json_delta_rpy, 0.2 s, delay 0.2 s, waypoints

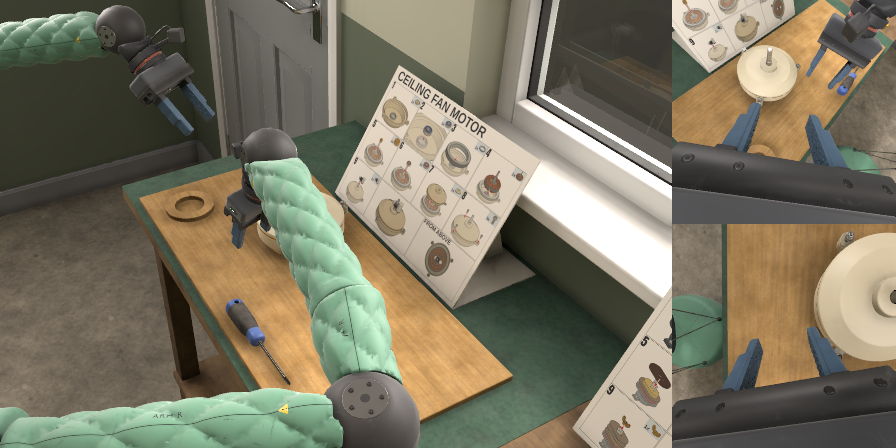R 672 81 109, -4 36 -93, 97 25 5, 55. L 661 276 244, 38 -61 -69, -85 -53 1, 55. Base. Camera 259 -941 936, 40 70 -60, 87 -50 0

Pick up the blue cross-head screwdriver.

{"right": {"position": {"x": -23.2, "y": -46.5, "z": -2.9}, "rotation": {"roll": 5.6, "pitch": 2.1, "yaw": -3.9}}, "left": {"position": {"x": -15.0, "y": -42.6, "z": 16.4}, "rotation": {"roll": -0.3, "pitch": -0.4, "yaw": -10.0}}}
